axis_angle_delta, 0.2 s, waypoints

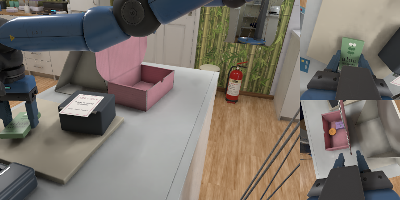R 688 -42 210, -13 52 -85, 97 24 0, 40. L 618 534 47, 0 0 -100, -73 -68 0, 56. Base. Camera 19 720 381, 58 -68 -44, -75 -66 3

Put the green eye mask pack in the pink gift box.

right position: 0.0 0.0 0.0
left position: -0.2 -0.4 5.3; rotation: -0.92 0.39 0.00 0.3; gripper: 4.7
base: 0.0 0.0 0.0
